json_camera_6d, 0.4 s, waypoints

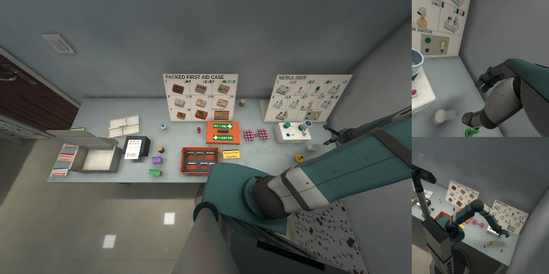R 650 17 713, 5 37 93, 88 -46 14, 53, tips 15 13 124, 24 81 126, 6 81 125. Base. Camera 822, 0 -40 -92
{"arm": {"position": [0.650, 0.017, 0.713], "rotation": [-0.481, -0.804, 0.350, 0.875, -0.464, 0.136], "gripper": 0.053, "thumb": [0.015, 0.013, 0.124], "index": [0.024, 0.081, 0.126], "middle": [0.006, 0.081, 0.125]}, "base": [0.000, 0.000, 0.000]}

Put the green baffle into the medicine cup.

{"arm": {"position": [0.691, 0.093, 0.705], "rotation": [-0.338, -0.861, 0.380, 0.938, -0.340, 0.064], "gripper": 0.053, "thumb": [0.015, 0.012, 0.124], "index": [0.024, 0.081, 0.126], "middle": [0.006, 0.081, 0.125]}, "base": [0.000, 0.000, 0.000]}
